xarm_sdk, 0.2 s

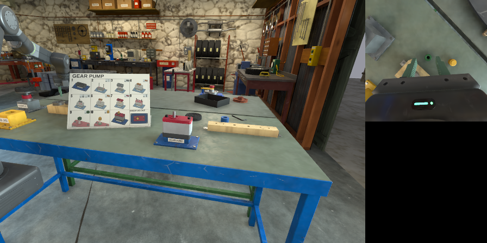R 742 237 97, 24 26 -93, 73 -68 0, 49. Base. Camera -274 -698 367, 92 15 -36, 17 -98 2
arm.set_servo_cartesian([742.3, 236.9, 97.1, 180.0, -20.9, 47.2])
arm.set_gripper_position(379)
base.move(0.0, 0.0, 0.0)

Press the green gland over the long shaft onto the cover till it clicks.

arm.set_servo_cartesian([750.6, 236.6, 58.8, 180.0, -20.1, 46.8])
